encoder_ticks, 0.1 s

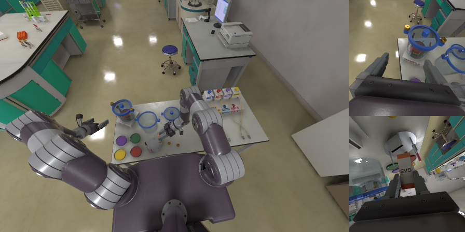R joints -8 75 14 91 -93 -55 15, 372 37 134, -16 80 -58, -98 -3 22, 36. L joints 47 48 33 82 104 47 20, 500 433 240, 77 -21 -60, -27 -96 -1, 94. Torso joints 954. Base. Camera 12 -9 966, 52 -9 -85, -16 -99 0
1960,2904,2210,3078,987,1425,2223,36,2587,2596,2419,2985,3236,2583,2271,94,954,0,0,2048

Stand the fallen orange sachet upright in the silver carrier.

1972,2956,2192,3009,898,1369,2181,33,2587,2596,2419,2985,3236,2583,2271,94,954,0,0,2048
